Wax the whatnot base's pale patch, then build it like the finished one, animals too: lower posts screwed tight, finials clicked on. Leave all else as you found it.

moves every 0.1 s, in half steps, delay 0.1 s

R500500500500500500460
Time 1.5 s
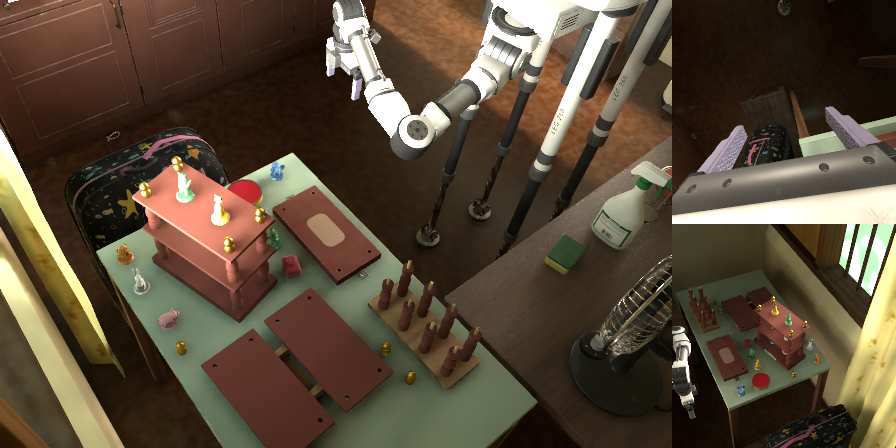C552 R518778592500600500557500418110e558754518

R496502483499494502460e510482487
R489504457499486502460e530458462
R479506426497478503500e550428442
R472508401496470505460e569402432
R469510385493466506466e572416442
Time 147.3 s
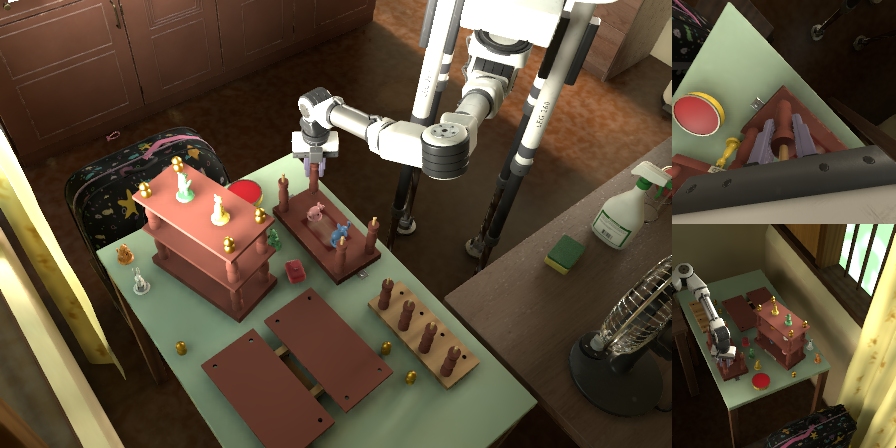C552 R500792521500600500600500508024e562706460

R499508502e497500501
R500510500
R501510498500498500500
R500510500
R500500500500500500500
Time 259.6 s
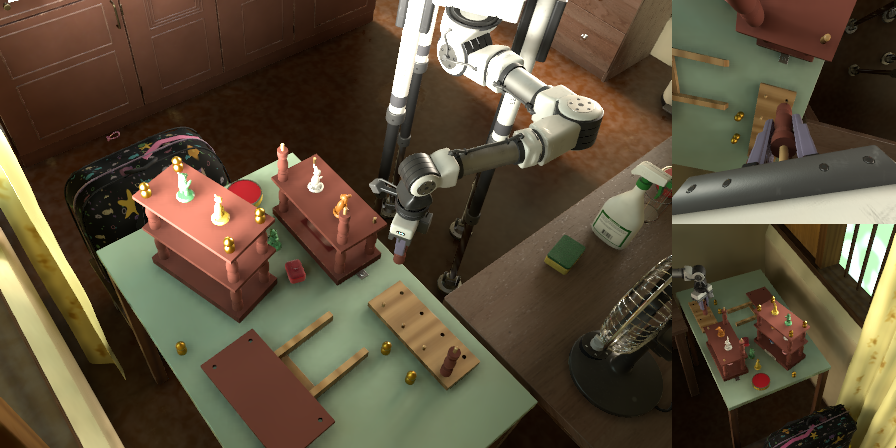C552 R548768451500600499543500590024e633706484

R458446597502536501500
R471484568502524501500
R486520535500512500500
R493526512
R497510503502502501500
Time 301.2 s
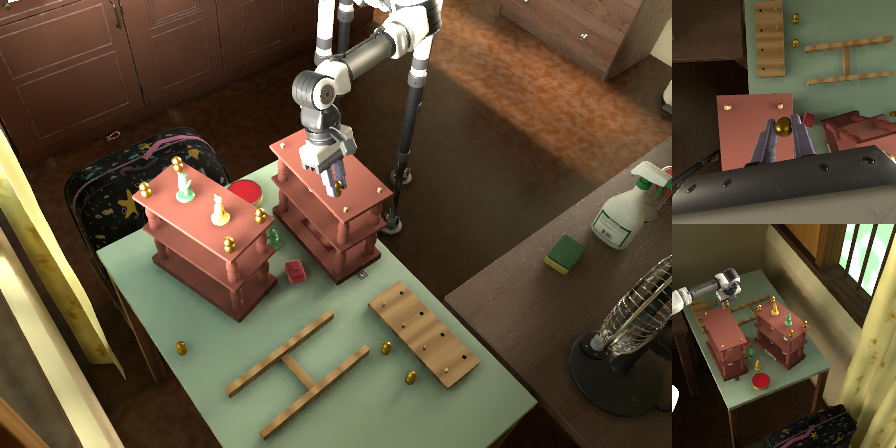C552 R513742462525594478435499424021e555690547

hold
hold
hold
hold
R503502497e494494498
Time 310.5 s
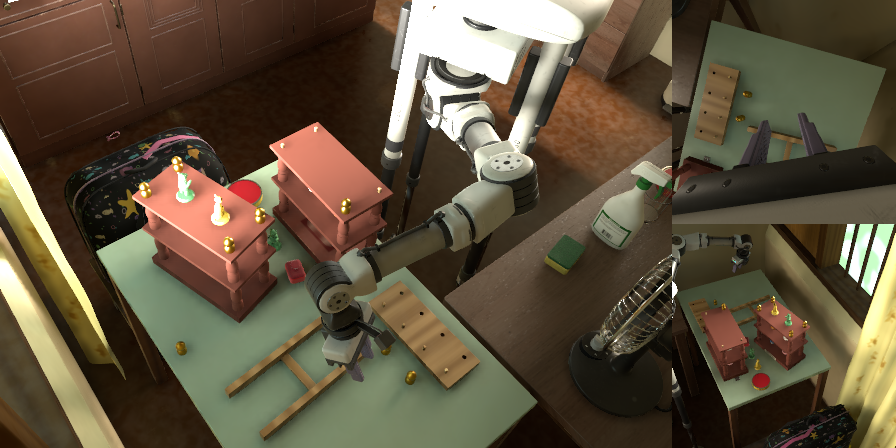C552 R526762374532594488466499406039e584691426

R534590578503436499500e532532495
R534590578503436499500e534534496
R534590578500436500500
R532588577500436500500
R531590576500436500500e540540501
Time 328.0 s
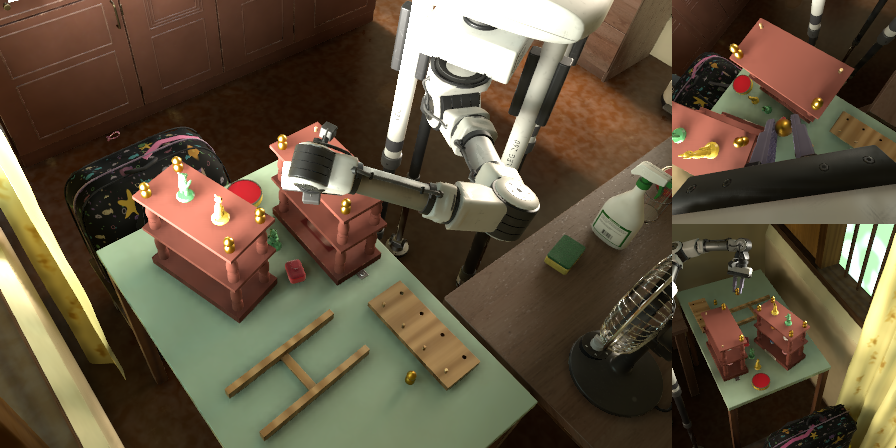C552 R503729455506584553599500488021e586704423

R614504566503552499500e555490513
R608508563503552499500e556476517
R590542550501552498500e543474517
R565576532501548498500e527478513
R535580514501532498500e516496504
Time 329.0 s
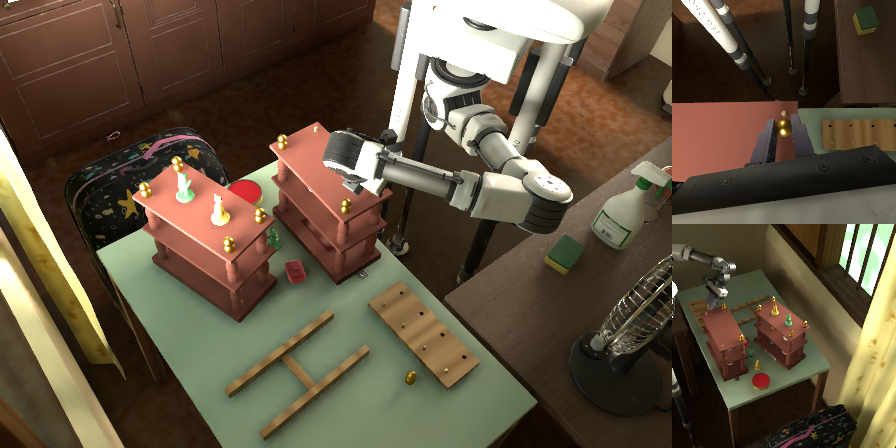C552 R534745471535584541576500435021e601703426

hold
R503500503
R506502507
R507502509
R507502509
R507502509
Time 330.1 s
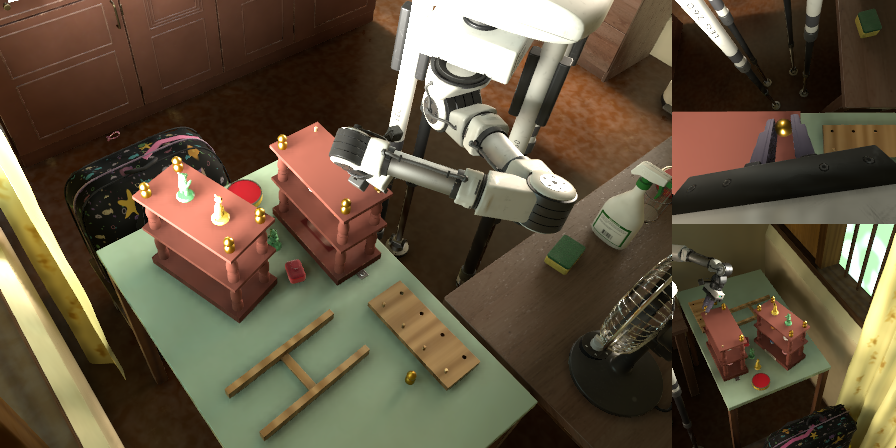C552 R537747475535584541576500435021e603703427

R504506506
R502510501
R501510498
R500510500
R500512500
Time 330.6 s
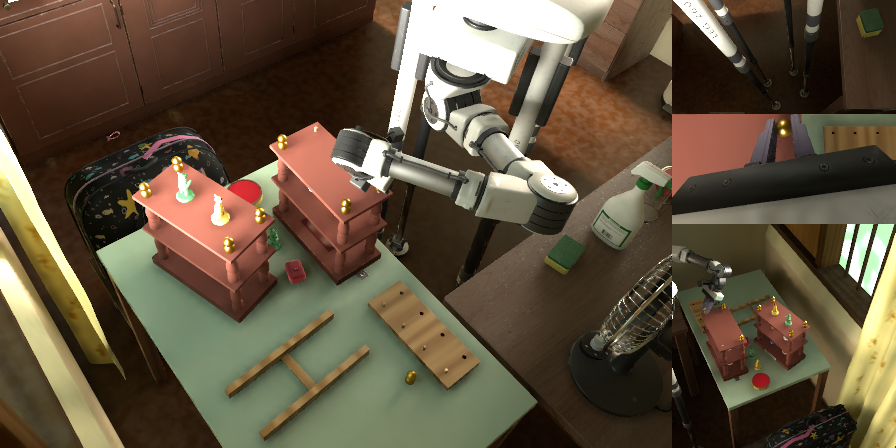C552 R538749476535584541576500435021e604704427

R500512500
R500510500
R500510500
R500512500
R500516500
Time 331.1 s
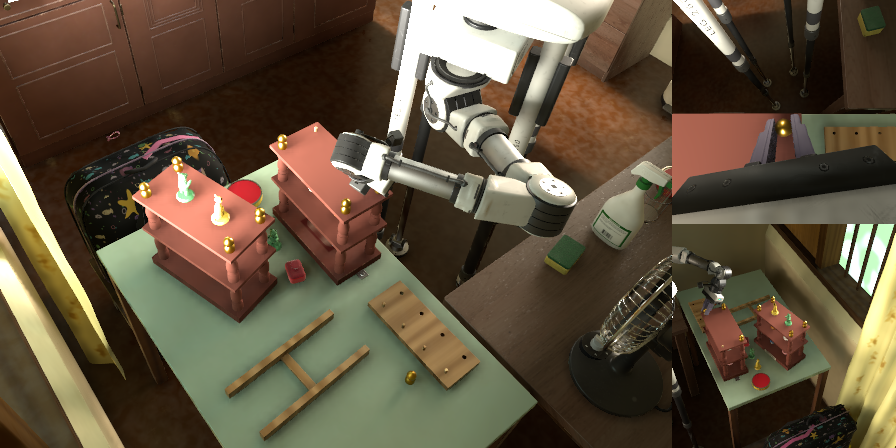C552 R538751476536584542576500435021e604706427

R500500500
hold
hold
hold
hold
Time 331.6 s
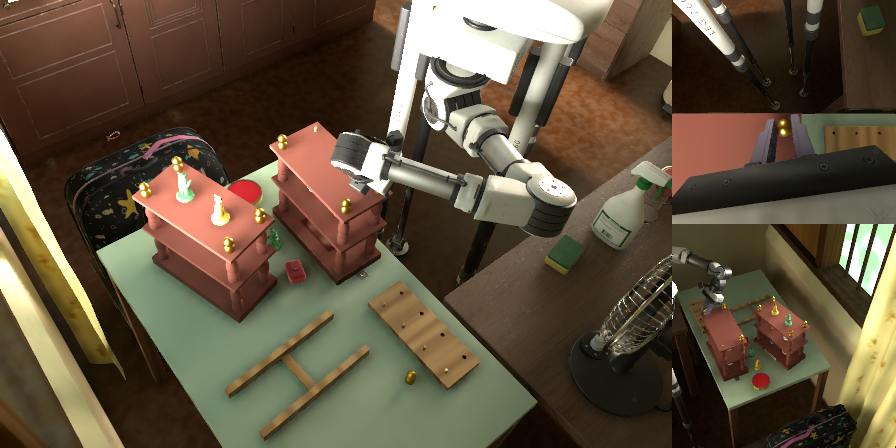C552 R538751476535584541576500435021e604706427

hold
R498500499500500500518
hold
hold
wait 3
R492474488
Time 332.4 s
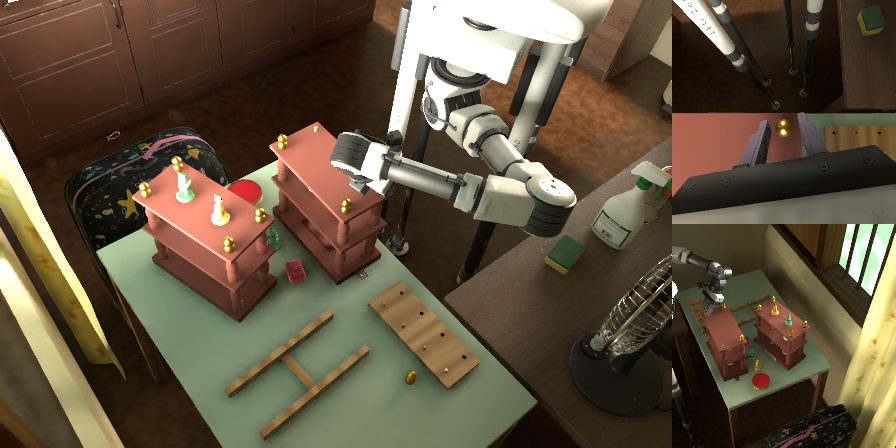C552 R537751476535584541576500435039e604706427

R482446474e490466503
R486422458499502502500e500428517
R500412444499504504500e512430524
R515440416497506503500e527456523
R526478388497506503500e534476522
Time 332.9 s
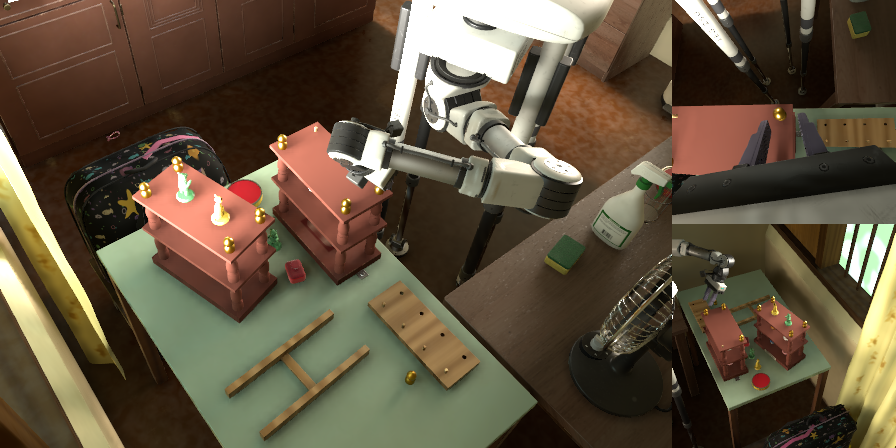C552 R535736467535585540575500434039e604694430

R530500372497506503500e534472524
R531502370494508504500e523480518
R530502372494508504500e515486512
R531506370494508504500e505480510
R531512370494508504500e497480507
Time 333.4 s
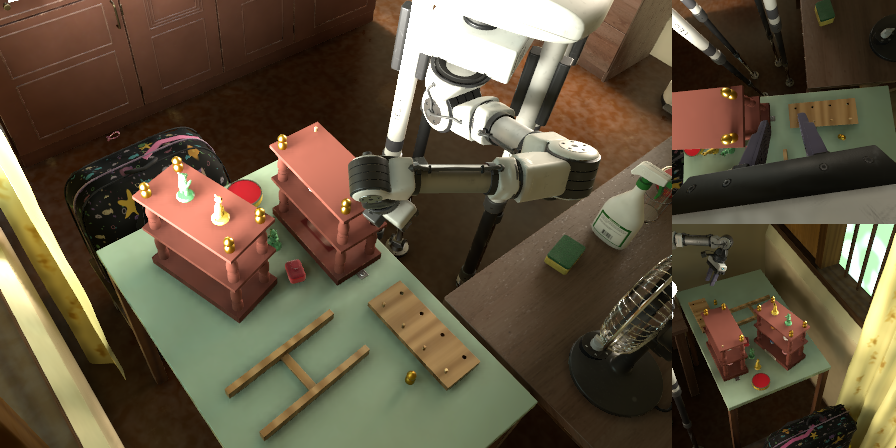C552 R542733435534587535571501430039e611689434

R531522375494508504500e492494499
R527550386493508506500e492520488
R521580401493510506500e492520488
R515606427493510506500e494528487
R511620449492508503500e502546484
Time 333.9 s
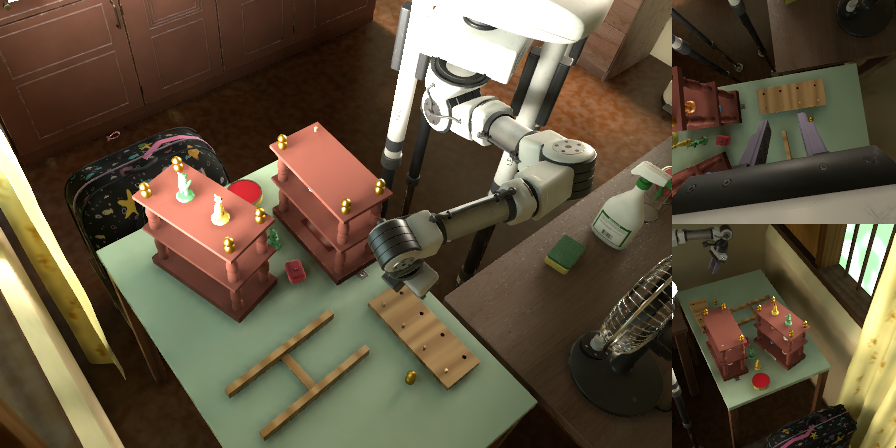C552 R550743405532590530566501425039e609689434

R507630464494508504500e503564480
R505632470494508504500e505568482
R506632474493506506500e505564487
R506630474495506507500e501566487
R506628474496506505500e494570487
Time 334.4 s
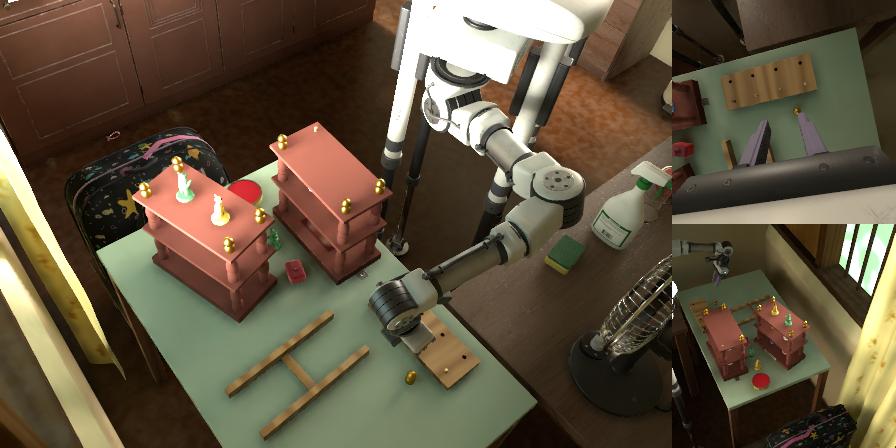C552 R552776394530592524561500421039e609704429

R505622476496506505500e495564492
R507598488497506503500
R511566500
R507532503
R504512501
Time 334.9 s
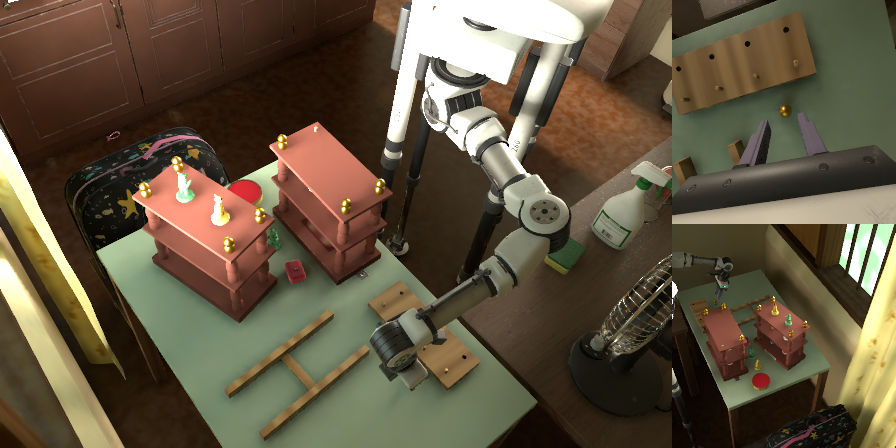C552 R554804390528594520557501418039e608719427

hold
hold
R505518504
R512538507
R515550510
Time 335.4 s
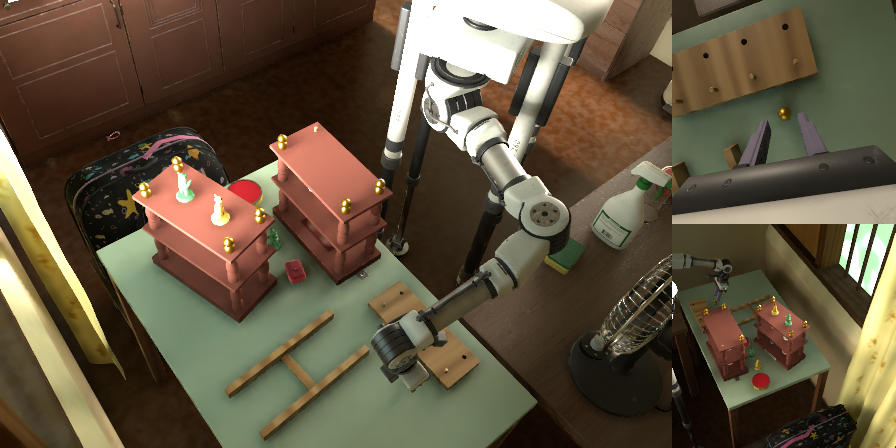C552 R555806391528594520557500418039e609721427

R514546508e510518506
R509528505e507508505
Re500502500
hold
R500500500500500500461
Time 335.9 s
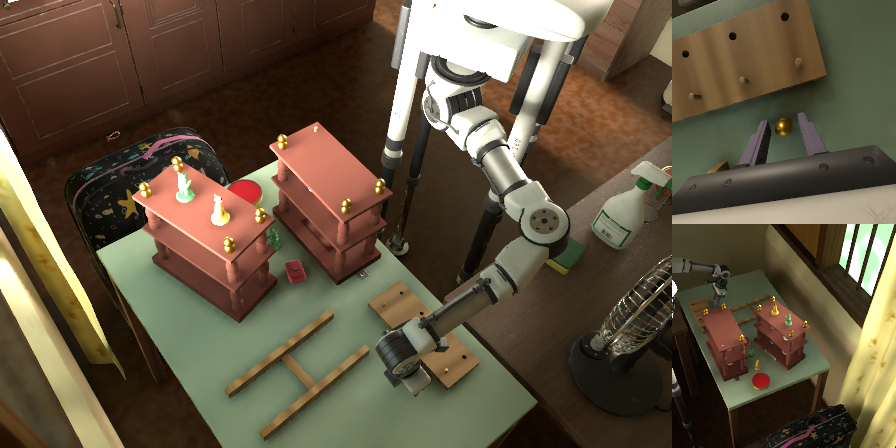C552 R557816392528594520557501418039e610725428

hold
hold
hold
hold
hold
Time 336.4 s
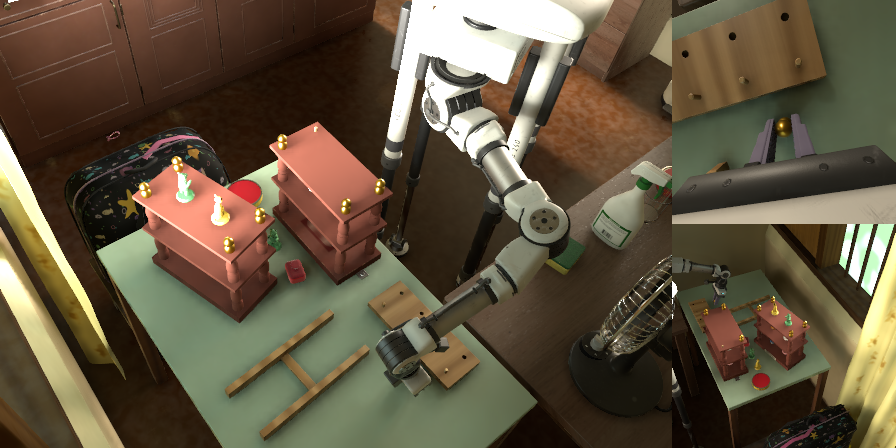C552 R557815392528594520557500418021e610725428

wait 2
R500486500
R499466502
R497432507
R493404512e516442508
R491384518e513430510
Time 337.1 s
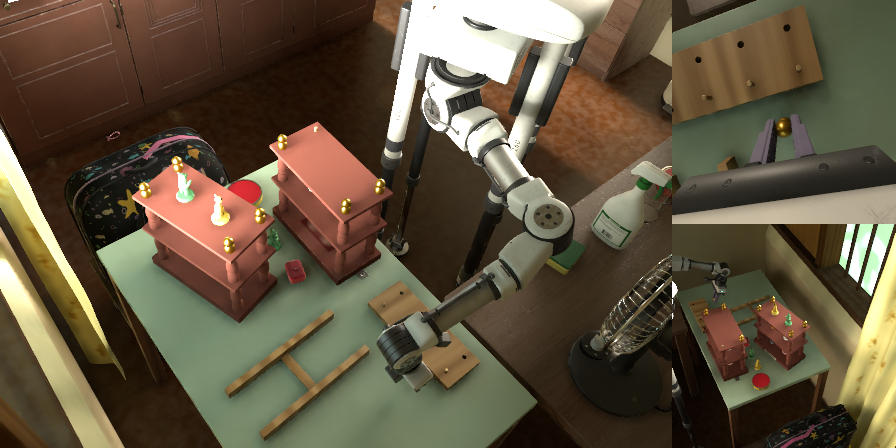C552 R557808393528594520557500418021e612721429

R489376522e514426514
R489372524e511430515
R491372524e507434516
R491372524e507432520
R488372525e501434520
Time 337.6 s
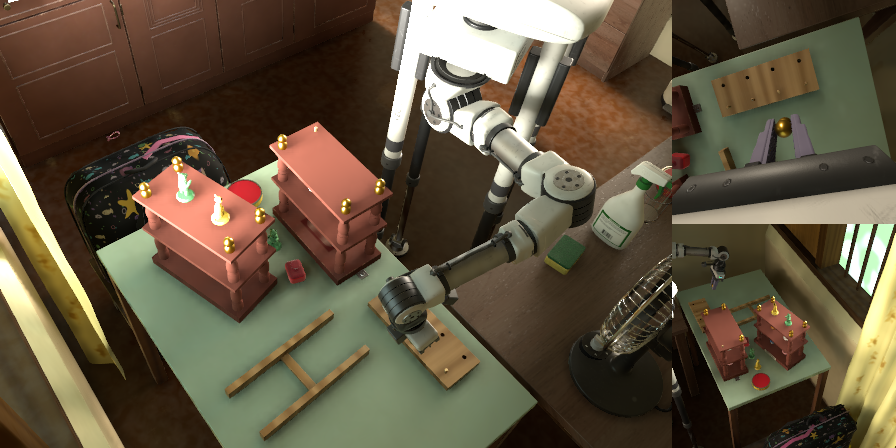C552 R555775398528594519557500418021e615702432

R488372525e497436520
R487374529e494436521
R479382543e491438522
R469396563e489444522
R458426587e488452519
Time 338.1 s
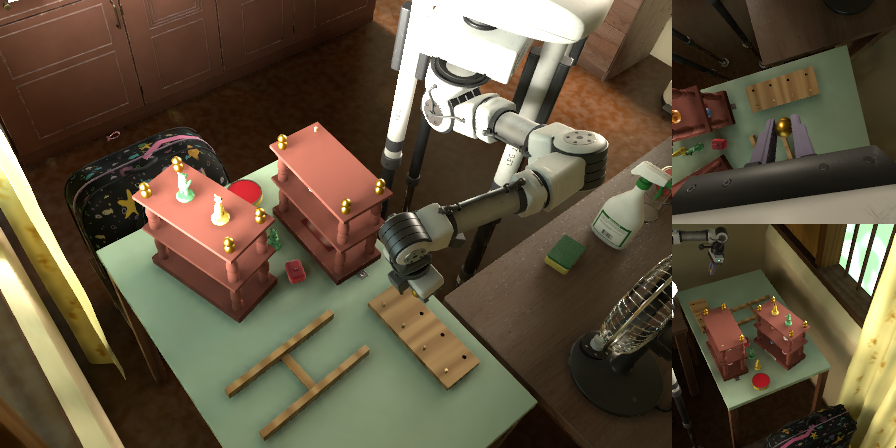C552 R551741407528594520557500418021e615685438

R450454603e485460516
R445480614e484492496
R444494618e479510483
R442502617e468522473
R441502619e455514472
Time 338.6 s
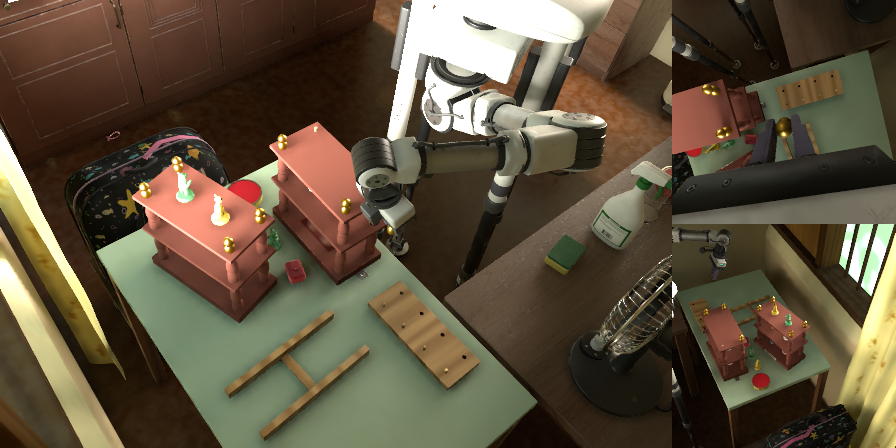C552 R538730434528594519557500418021e611678440

R441502619e442518467
R441502619e430510471
R441504619e416518468
R440502621e402516471
R440502621e386522473
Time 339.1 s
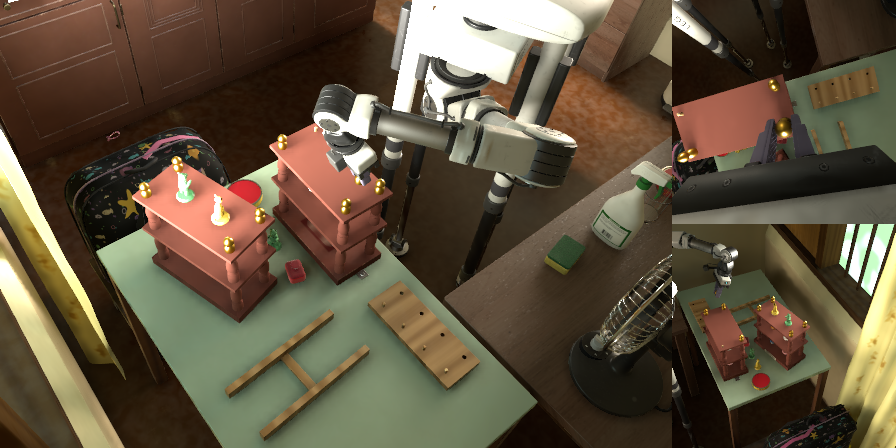C552 R523730465528594519557500418021e594681432

R441502619502500501500e371532478
R441502619e364528490
R440502621e362518507
R440500621e360510523
R442508617e363518533
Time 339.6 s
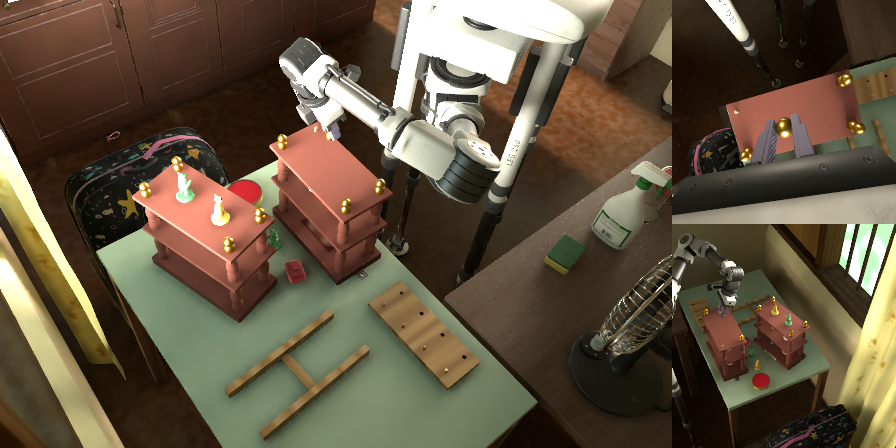C552 R508730497528594519557500418021e561686429

R452540597e390524530
R464574570
R481580538
R492568514
R497538503500498500500
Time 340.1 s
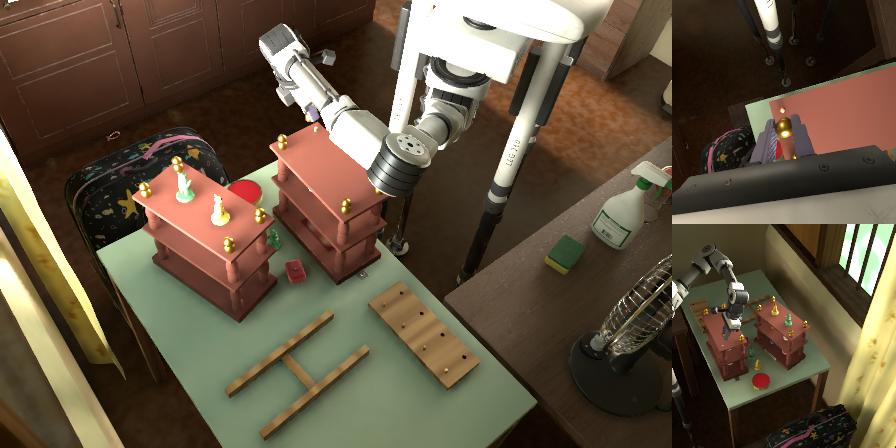C552 R497741518528594519557500418021e536692435

R498514499
hold
hold
R500500500
R503502503
R507502505
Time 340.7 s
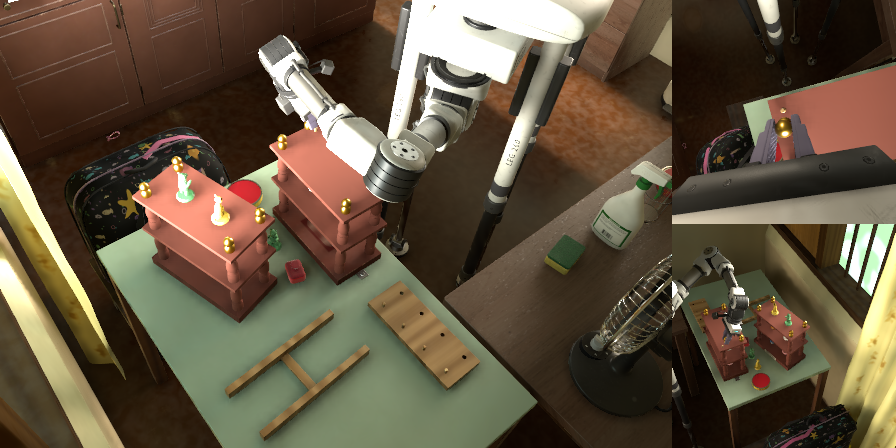C552 R497746519528594520557500418021e535694434

R507502505
R507502505
R509504505
R509504505
R507502505
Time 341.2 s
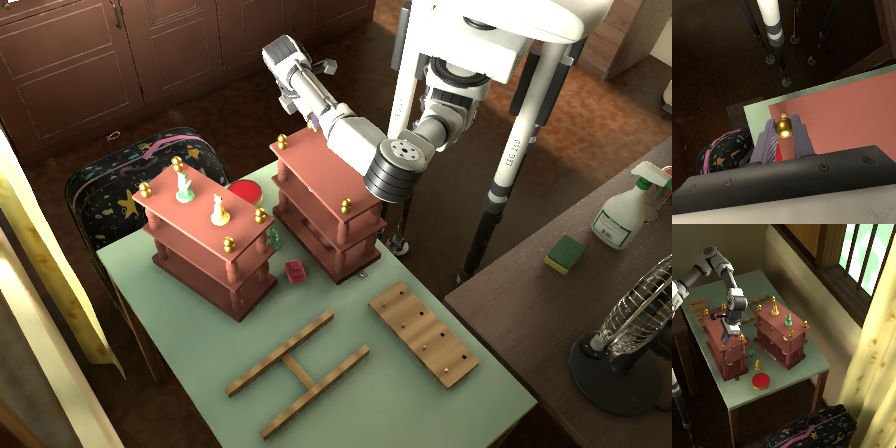C552 R499747520528594520557500418021e535694434

R507502505
R509502505
R507504505
R505506504
R501510503
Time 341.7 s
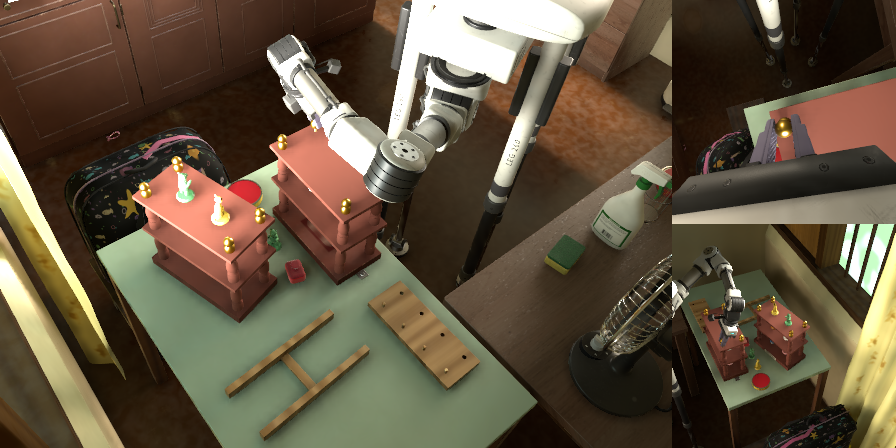C552 R501748521528594520557500418021e535694434

R500510500
R500510500
R500510500
R500512500
R500512500
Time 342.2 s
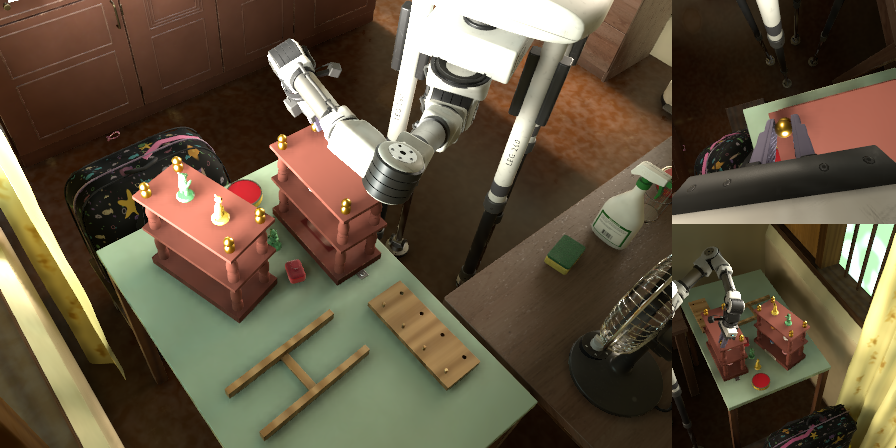C552 R501750522528594520557500418021e535695434

R500510500
R498514499e500498500
R498518499
R500500500
hold
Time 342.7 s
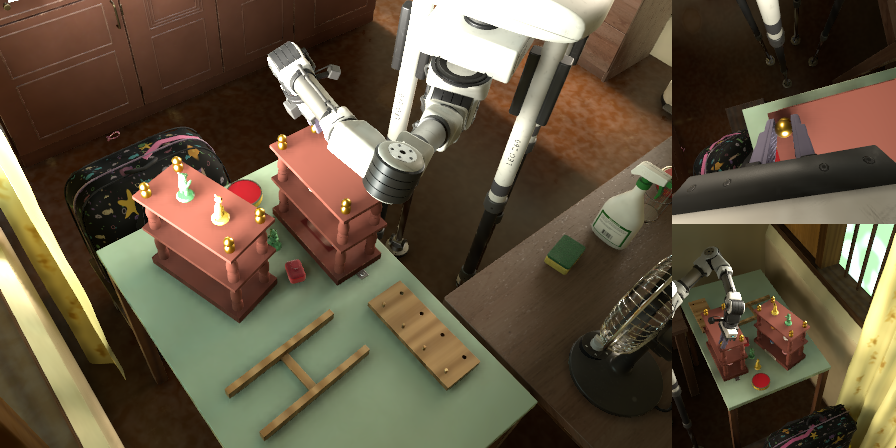C552 R501752522528594520557500418021e534695434

hold
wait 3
R500500500500500500518
hold
hold
hold
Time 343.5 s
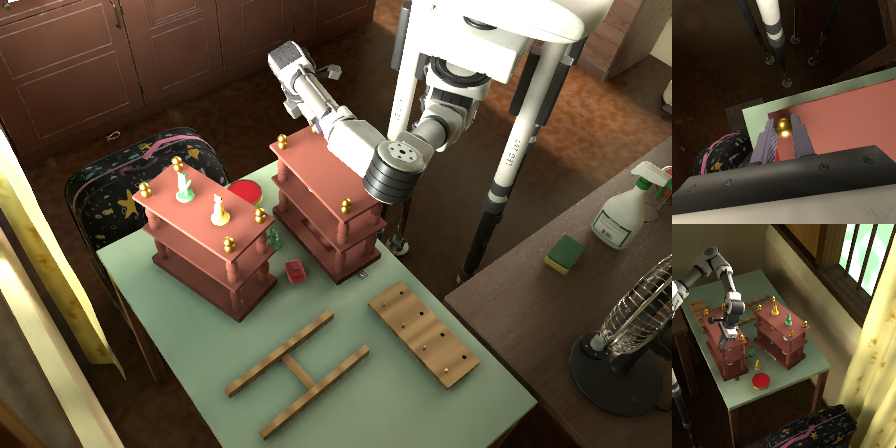C552 R501752522528594519557500418021e535695434

hold
hold
hold
hold
R491472495
R481440488500504500500
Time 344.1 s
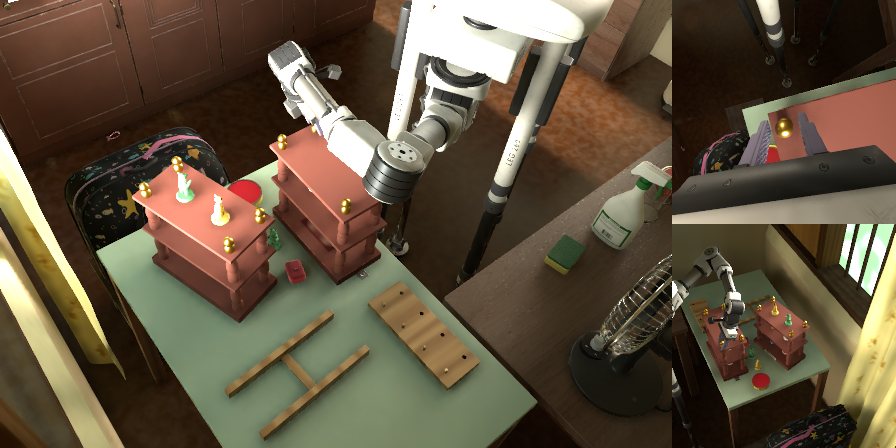C552 R501752522528594519557500418039e535695434

R468416483501516498500
R451410481501530498500
R421438472501542498500
R394480463501552498500
R385518460501560496500e426508553
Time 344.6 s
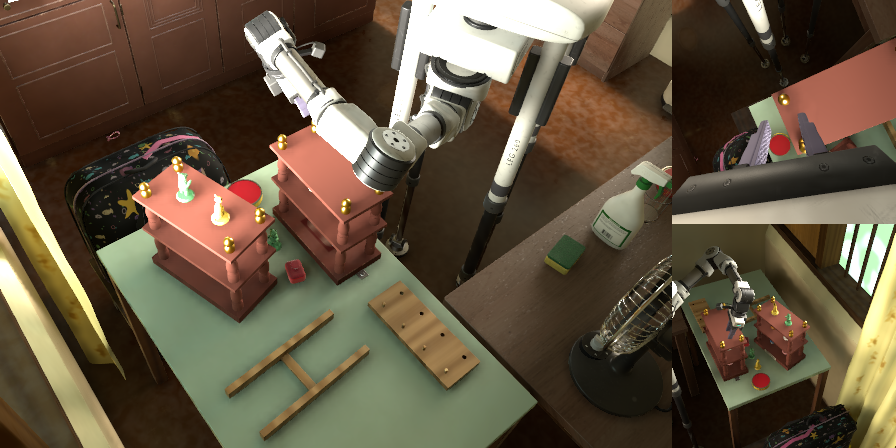C552 R490733517532594514540500409039e528691439

R391544460501566496500e433500556
R416576468499566497500e444504549
R441606475499566497500e457512539
R462624481498562499500e465522529
R474628484498558499518e469538520
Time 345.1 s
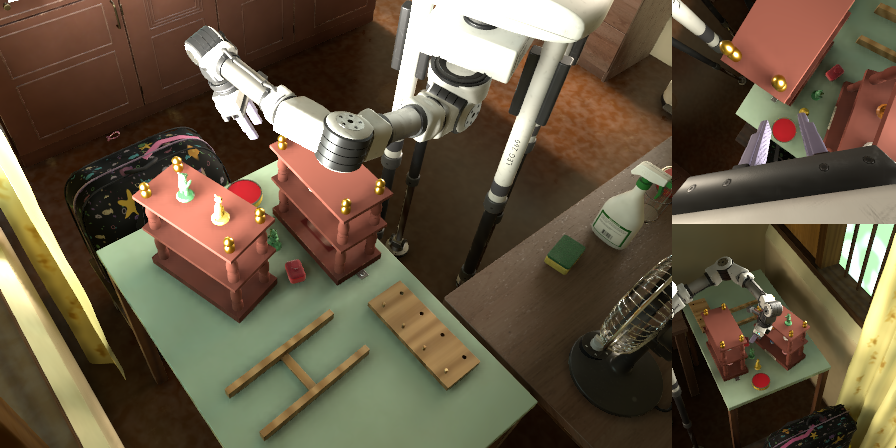C552 R464751507539592492478501402039e510696453

R481630488498556499500e469542520
R480630490498556499500e468534526
R478630489498556499500e471540525
R481622488498552499500e475548520
R492596486498534499500e486542509
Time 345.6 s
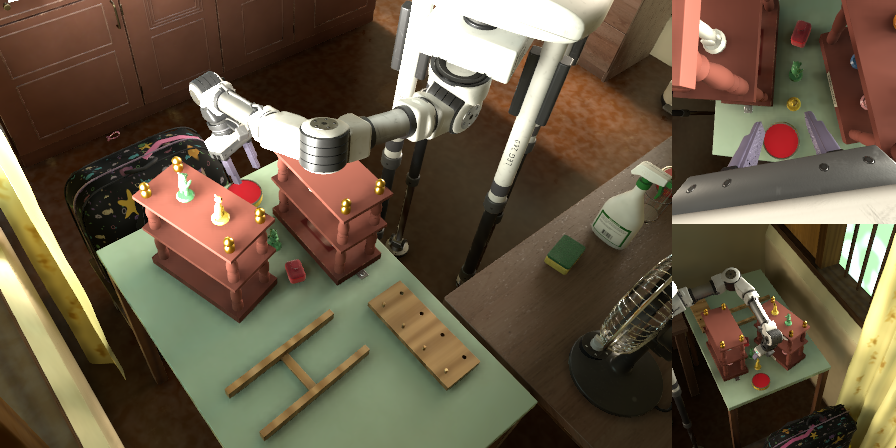C552 R459785504531591472433501426057e502708459

R503566486499516502500
R505534491
hold
R500500500500500500500
hold
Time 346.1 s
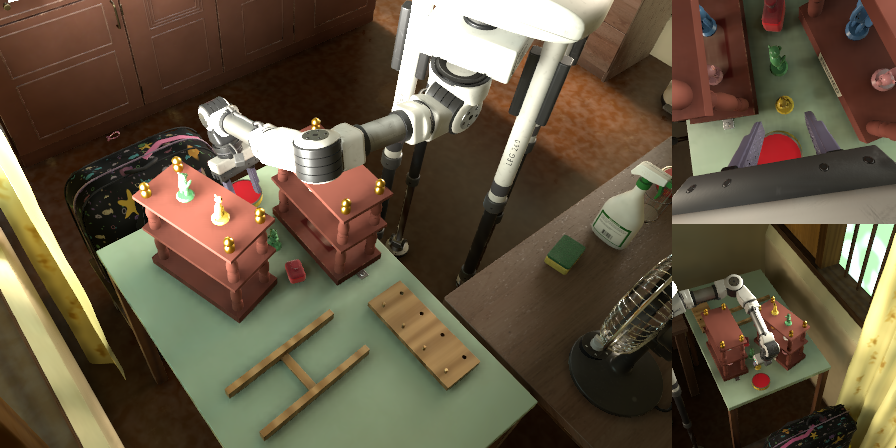C552 R459797502528591468425500434057e502712459

R500502500
R503510497
R507520492
R511532487
R512540485
R514544486
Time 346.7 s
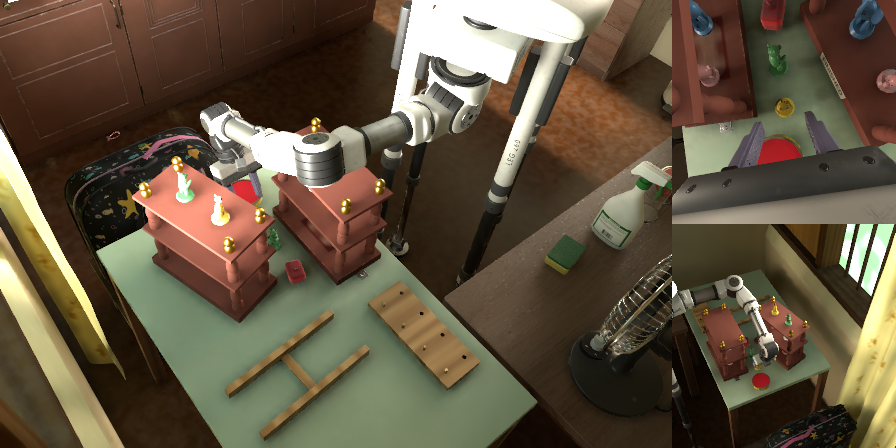C552 R460801500528591468424500434057e502714458

R514544486e505520491
R513544484e505514493
R513542484
R511534487
R507524492
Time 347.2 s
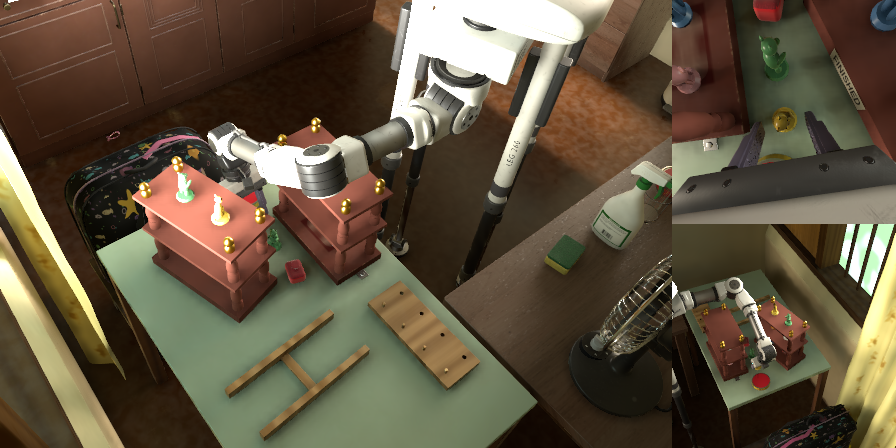C552 R464813496528591468424500435057e504719455

R501512496
hold
R500500500
R500500500500500500460
R500500500500500500460
R500500500500500500460
hold
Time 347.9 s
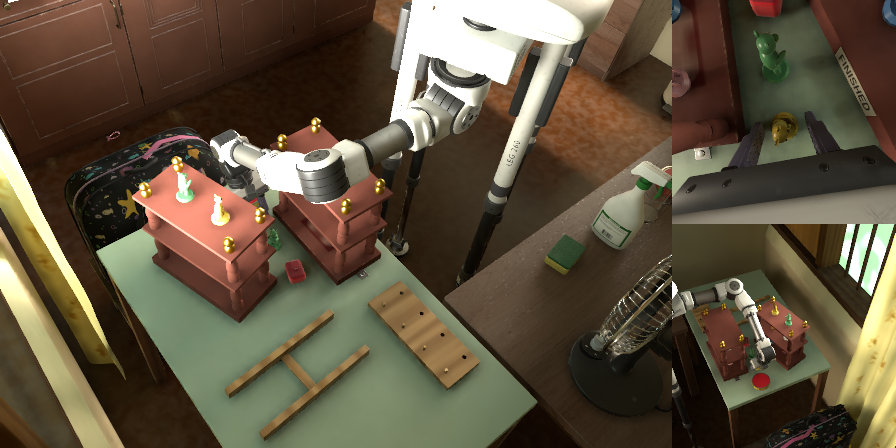C552 R465816495528591468424500435057e504721455

hold
hold
hold
hold
hold
R500500500500500500460
R500500500500500500490
R500500500500500500490
R500500500500500500490
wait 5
R500486500
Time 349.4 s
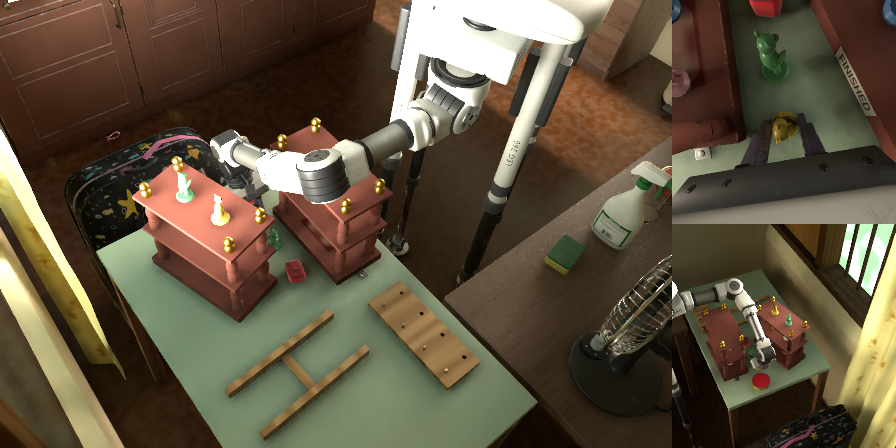C552 R465816495528591468424500435036e504721455

R500468500
R500442500e507464492
R500422506500502500500e506450496
R499422536500510500500e492454514
R500440573501518498500e476472536
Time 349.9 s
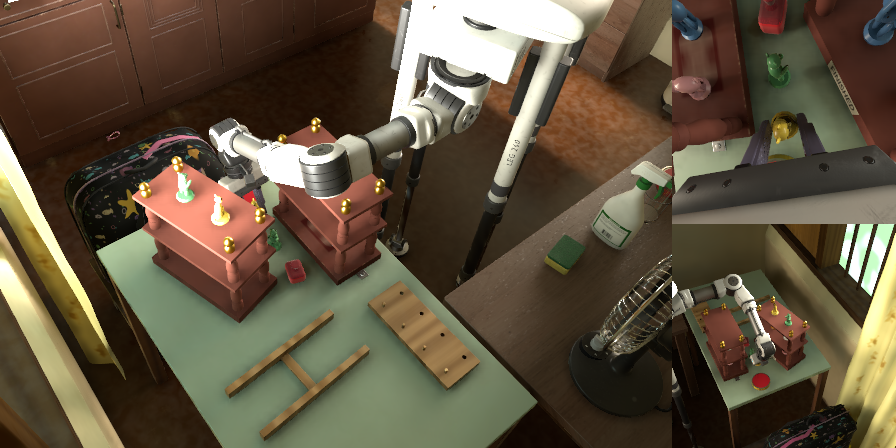C552 R465805496527591468424500435036e506714453

R499462598499524497500e461484556
R498480606498526499500e454496570
R498490589500524500500e464498559
R500494562502516501500
R499496530502508501500
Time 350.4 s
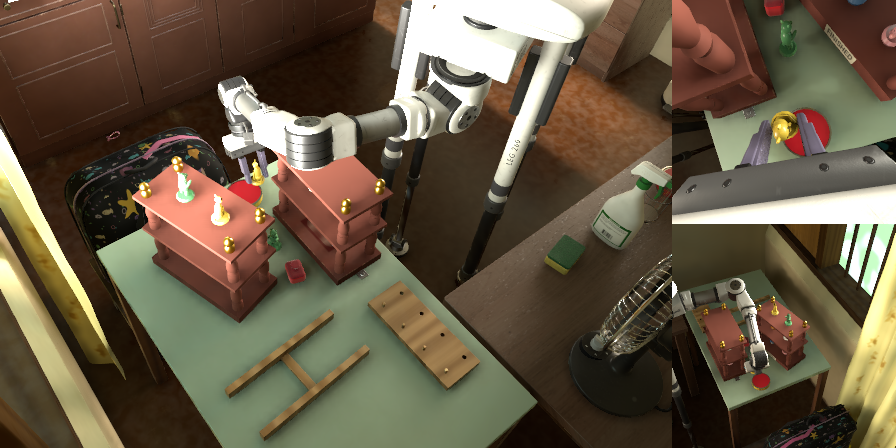C552 R464795520520591463412500453036e496710469

R500500511
hold
hold
B499500500
B491497500
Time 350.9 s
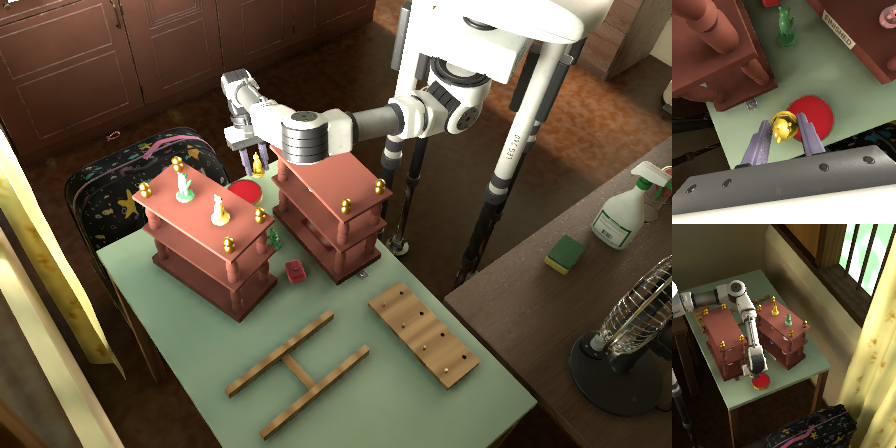C552 R464795523519591463411500455036e495711470

B477492500
R501498503498500499500 B463487499
B456484499
B458485499
B468489499
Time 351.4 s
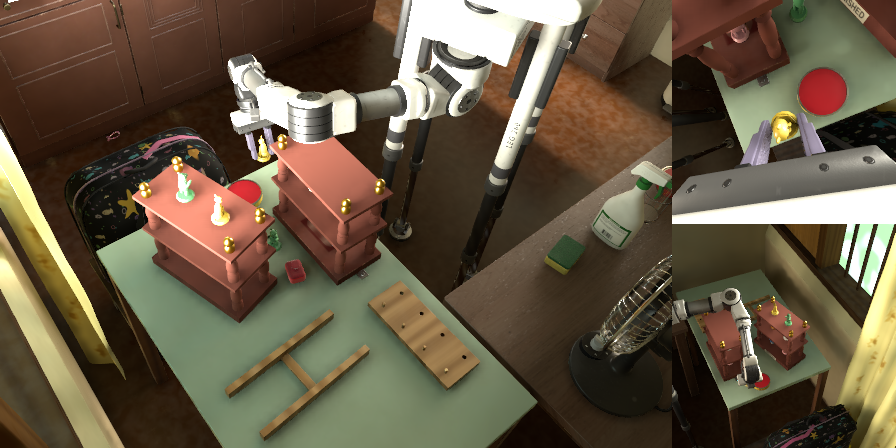C552 R467794540519591462411500455036e497711484

B484495500
hold
hold
hold
hold
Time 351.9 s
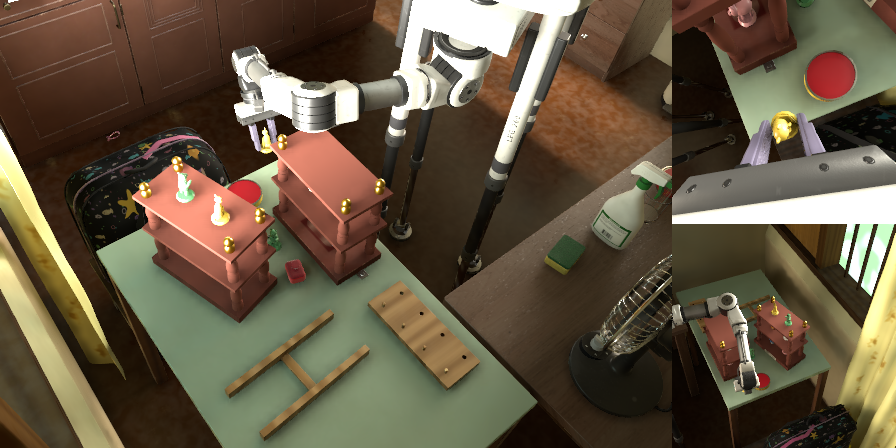C552 R468795545519591462411500455036e499711493

hold
hold
R504472495500486500500
R509440493500472500500
R515408489500458500500e523452473
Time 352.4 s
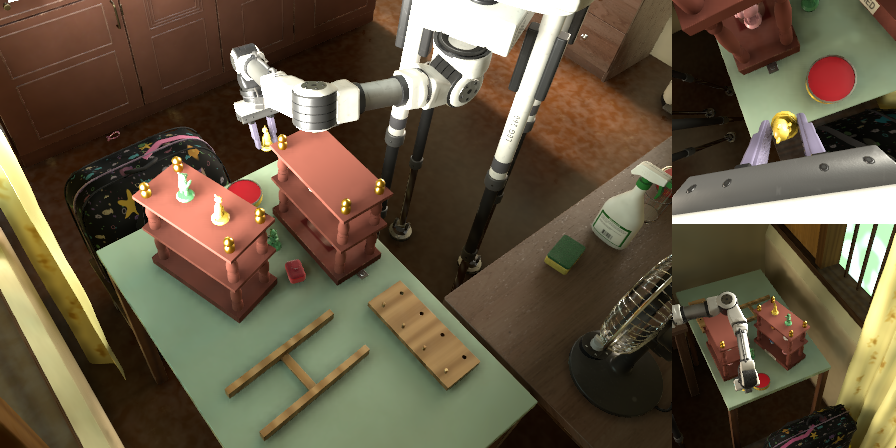C552 R469791545522591464414500449036e499710492

R520390486501448498500e529444470
R520380486501442498500e533442470
R520378486499440497500e538442469
R521378485499438497500e544438470
R522382481500436500500e551438468
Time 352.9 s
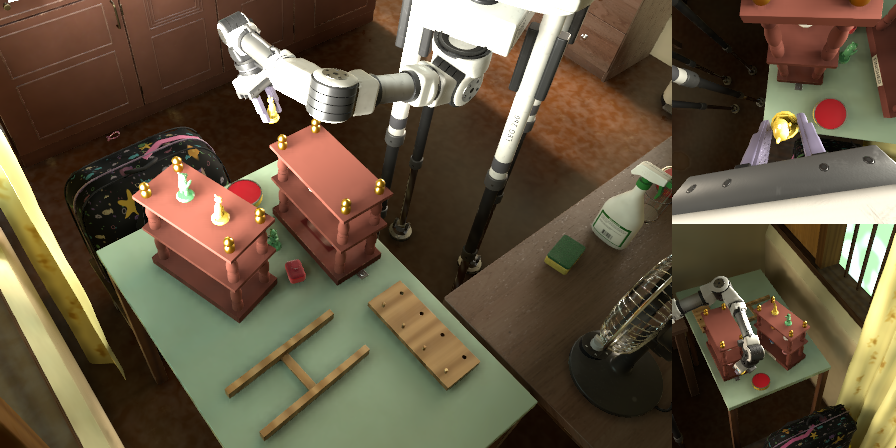C552 R474761542536591479449500414036e507696484

R528400472500432500500e561444459
R533420464501428498500e567468444
R537444459501424498500e571494433
R540462453501424498500e576518424
R544478448501424498500e588518427
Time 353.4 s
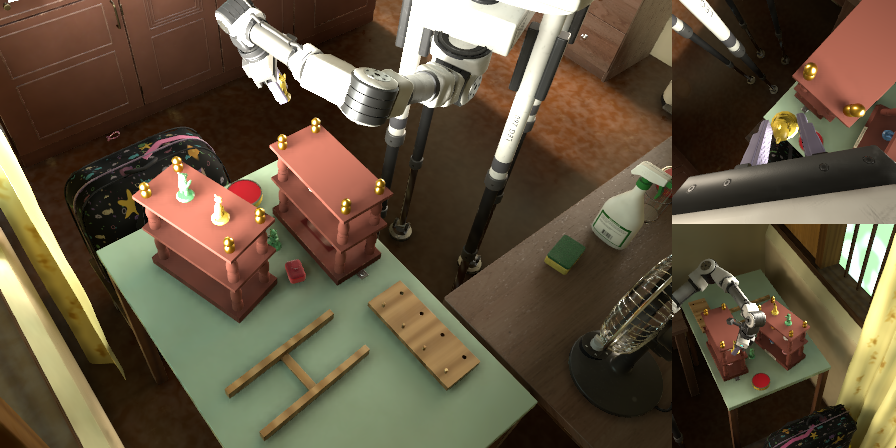C552 R482739533541591506513500401036e524685471

R544488446499424497500e595528427
R543494444499424497500e604522435
R541498443501424498500e615512446
R542500441500426500500e619524452
R541500439500426500500
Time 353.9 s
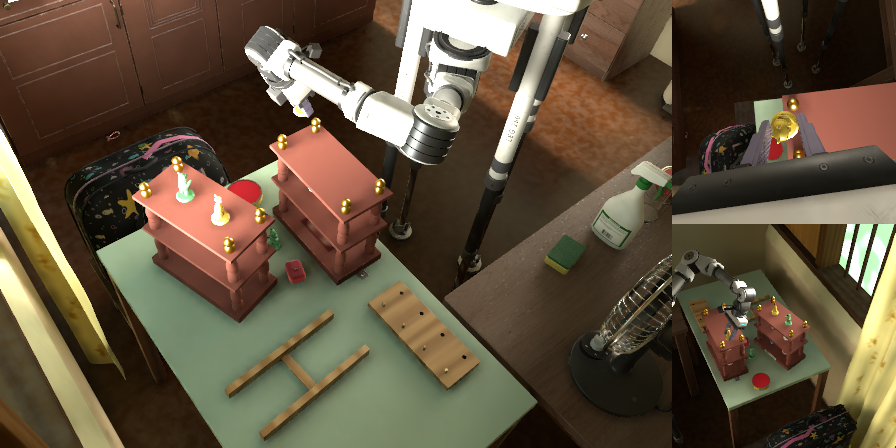C552 R495736516526591533578500438036e558691451

R541500439501424498500
R541500439499424497500e630512486
R541500439498426499500e627522493
R540502436500426500500e628514507
R539500433501424498500
